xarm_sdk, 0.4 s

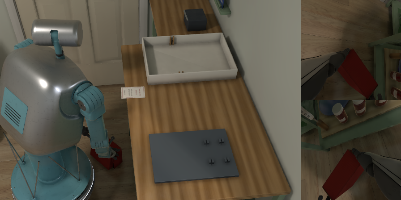R 372 -49 192, 32 87 -39, 27 -47 -84, 31, tips 56 104 75, 27 144 97, 5 155 99. L 372 36 194, 31 -88 -36, -27 -45 85, 33, tips 55 -104 74, 27 -147 93, 5 -157 95. Base. Camera -429 -1144 2049, 50 46 -73, 68 -73 1
right.set_servo_cartesian([372.1, -48.7, 191.6, -114.7, -22.3, -10.1])
right.set_gripper_position(272)
right.move_thumb(55.6, 103.7, 74.7)
right.move_index(27.2, 143.6, 97.0)
right.move_middle(5.1, 155.2, 98.9)
left.set_servo_cartesian([371.8, 35.7, 194.4, 113.1, -22.2, 10.4])
left.set_gripper_position(290)
left.move_thumb(55.2, -104.1, 74.1)
left.move_index(27.2, -146.5, 93.3)
left.move_middle(5.1, -157.2, 95.2)
base.move(0.0, 0.0, 0.0)

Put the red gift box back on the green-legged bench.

right.set_servo_cartesian([371.7, -41.2, 195.0, -112.8, -22.0, -10.4])
right.set_gripper_position(249)
right.move_thumb(55.7, 104.1, 75.0)
right.move_index(26.2, 143.6, 94.0)
right.move_middle(2.1, 151.5, 103.6)
left.set_servo_cartesian([371.0, 30.9, 197.5, 111.6, -22.0, 10.7])
left.set_gripper_position(157)
left.move_thumb(55.2, -103.6, 74.9)
left.move_index(26.5, -143.0, 97.2)
left.move_middle(1.1, -150.5, 103.5)
base.move(-0.1, 0.1, 0.0)
